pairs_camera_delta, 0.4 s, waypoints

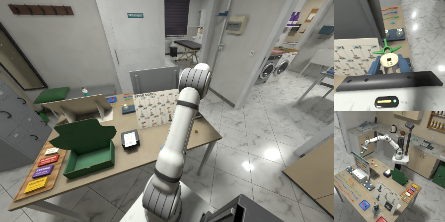R 194 -189 916, -23 17 96, 94 -21 26, 45. Base. Head -52 39. Camera 743, 0 -77 -63

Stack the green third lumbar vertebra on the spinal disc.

position x=+69 y=-33 z=+11 rotation rx=+0.1 ry=+2.2 rz=+1.8 grip=-10 | base forward=+0 left=+0 turn_left=+0.0 | head pan=-0.1 tilt=+0.0
